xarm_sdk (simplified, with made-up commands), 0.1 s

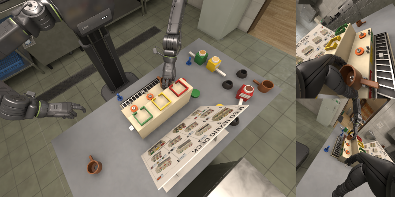R 450 -347 202, 0 0 -100, 34 94 0, 77, tips 12 -5 105, 20 84 105, 5 84 105, -8 34 56, -17 33 50. L 553 107 119, -4 -3 -100, -71 71 1, 69, tips 12 2 105, 20 -81 105, 5 -80 105, -8 -34 53, -18 -33 48. Base. Camera 878 -190 750, -43 23 -88, 62 78 -10
right.set_servo_cartesian([449.5, -346.8, 202.2, 180.0, -0.2, 160.4])
right.set_gripper_position(808)
right.move_thumb(12.3, -5.4, 104.7)
right.move_index(20.1, 83.8, 105.5)
right.move_middle(5.5, 83.8, 105.1)
right.move_ring(-7.9, 33.5, 55.8)
right.move_little(-17.4, 32.9, 50.0)
left.set_servo_cartesian([552.9, 107.3, 119.4, 179.4, -2.8, -135.0])
left.set_gripper_position(732)
left.move_thumb(12.4, 1.6, 104.5)
left.move_index(19.9, -80.5, 105.3)
left.move_middle(5.0, -80.2, 105.1)
left.move_ring(-8.2, -33.9, 53.2)
left.move_little(-17.8, -32.6, 47.7)
base.move(0.0, 0.0, 0.0)

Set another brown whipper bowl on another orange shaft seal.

right.set_gripper_position(809)
right.move_thumb(12.4, -4.6, 104.5)
right.move_index(20.1, 83.0, 105.4)
right.move_middle(5.4, 83.5, 105.1)
right.move_ring(-8.0, 33.5, 55.7)
right.move_little(-17.3, 32.9, 50.1)
left.set_servo_cartesian([552.0, 108.9, 153.8, 179.4, -2.8, -134.8])
left.set_gripper_position(812)
left.move_thumb(12.5, 5.4, 104.5)
left.move_index(19.8, -83.3, 105.2)
left.move_middle(4.9, -83.3, 105.0)
left.move_ring(-8.2, -33.8, 54.7)
left.move_little(-17.9, -33.1, 48.3)
